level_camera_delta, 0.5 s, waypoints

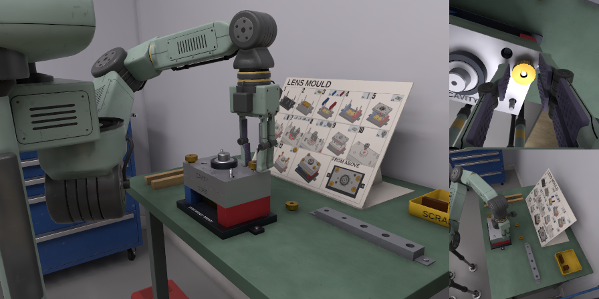R 54 202 721, 0 100 0, 76 0 -65, 34. Base. Camera 1188, -1 24 97, 100 4 0

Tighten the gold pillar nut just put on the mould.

R500500500500431500489 B500500500
